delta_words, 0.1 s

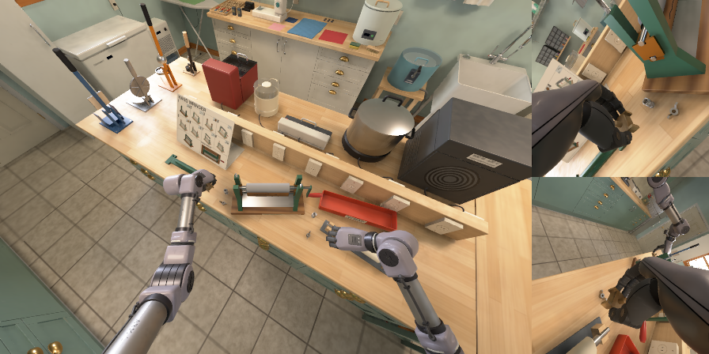R 285 732 129, 2 96 28, -100 0 5, 30, tips 15 25 124, 23 70 126, 5 70 126, -12 65 122, -32 65 109. L -284 778 395, -18 98 12, -64 -3 -77, 30, tips 15 -25 124, 23 -70 125, 5 -70 125, -12 -65 121, -32 -64 109. Base. Head 0 60. Camera 902, 0 87 50, 100 0 0

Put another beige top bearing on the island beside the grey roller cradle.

R down 55 tipnear 1 ccw 1 close 14t501510498i500495499m500496498r500499500l500500500 L left 6 down 43 away 1 ccw 6 close 15t501490498i500505499m500503499r500501500l500499500
